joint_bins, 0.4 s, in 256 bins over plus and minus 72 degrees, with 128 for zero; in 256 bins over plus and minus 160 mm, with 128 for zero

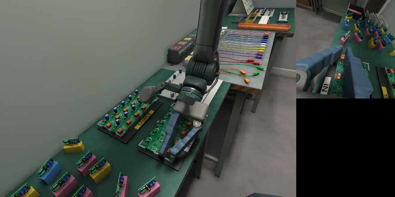R joints -12 67 110 94 58 3, 452 303 55, -9 84 -53, 99 11 1, 9. Torso joints 316. Base. Camera 285 518 424, 57 -57 -59, -75 -65 -9

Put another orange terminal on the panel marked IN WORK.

128 128 128 129 128 128 0 128 128 128 128
